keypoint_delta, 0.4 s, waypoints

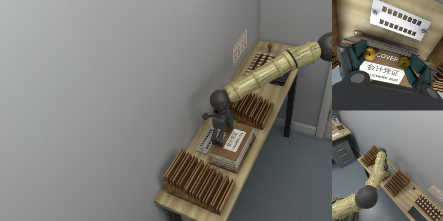R 59 1228 1038, 0 100 0, 51 0 86, 101. Base. Camera 1317, -12 70 71, 99 17 0

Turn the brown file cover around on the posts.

R500493499494500491505500509 B500500500
